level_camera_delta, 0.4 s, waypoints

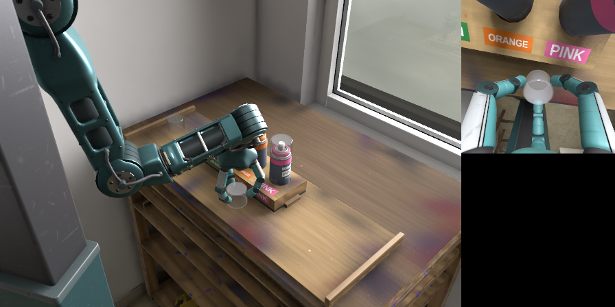R -1 712 821, 1 100 0, 37 0 -93, 48, tips 0 -32 152, 28 16 152, -28 16 152. Base. Camera 769, -1 59 81, 100 2 0

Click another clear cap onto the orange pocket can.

R503367566511512488485t500505499i494497498m505497498 B500500500
